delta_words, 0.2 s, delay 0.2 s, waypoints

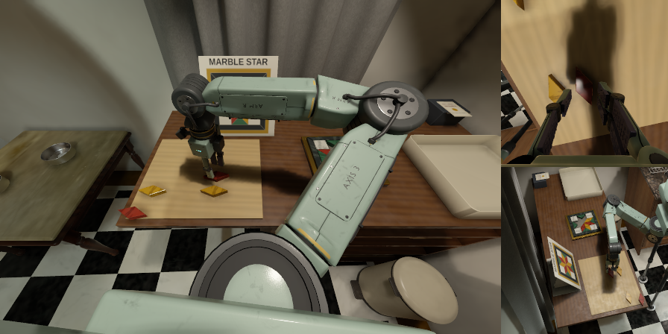R -120 432 337, 0 100 0, 29 0 96, 44. Base. Camera 1303, 0 79 61, 100 0 0

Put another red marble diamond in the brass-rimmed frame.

R down 8 B500500500
